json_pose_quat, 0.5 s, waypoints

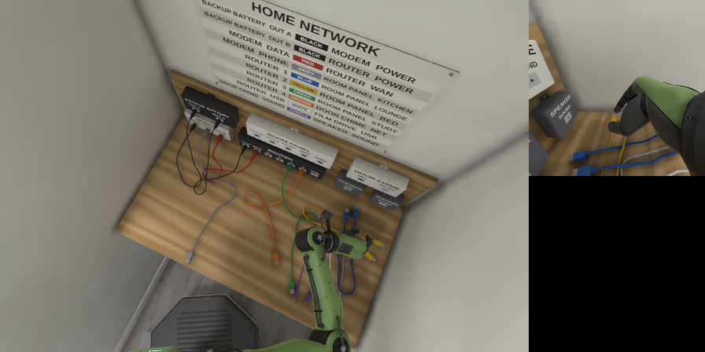R 405 -622 913, 40 -51 -76, -64 -75 18, 11, tips 15 28 124, 16 65 125, 6 43 74, -10 40 66. Base. Camera 250 -304 2063, 31 -1 -95, -6 -100 -1
{"arm": {"position": [0.405, -0.622, 0.913], "rotation": [0.194, 0.891, -0.295, 0.286], "gripper": 0.011, "thumb": [0.015, 0.028, 0.124], "index": [0.016, 0.065, 0.125], "middle": [0.006, 0.043, 0.074], "ring": [-0.010, 0.040, 0.066]}, "base": [0.000, 0.000, 0.000]}

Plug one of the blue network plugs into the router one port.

{"arm": {"position": [0.469, -0.598, 0.858], "rotation": [0.079, 0.906, -0.148, 0.389], "gripper": 0.010, "thumb": [0.015, 0.029, 0.124], "index": [0.015, 0.065, 0.125], "ring": [-0.010, 0.041, 0.065]}}
